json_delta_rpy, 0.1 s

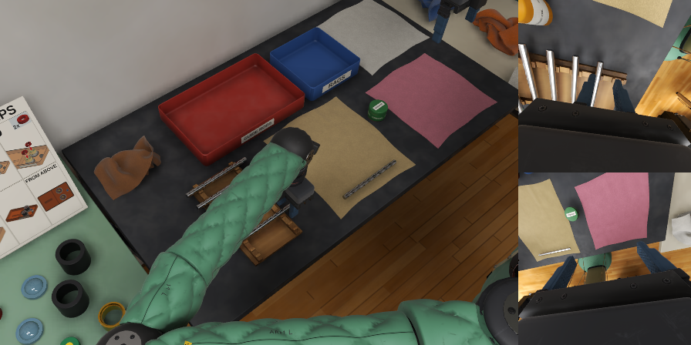R 611 -300 288, 0 0 -100, 0 -100 0, 110. L 580 224 61, 0 -1 -100, -100 0 0, 32. Base. Camera 106 683 1091, 46 -37 -81, -62 -78 0

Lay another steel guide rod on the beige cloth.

{"right": {"position": {"x": -0.1, "y": 0.4, "z": 0.2}}, "left": {"position": {"x": 3.9, "y": 18.8, "z": 0.1}}}
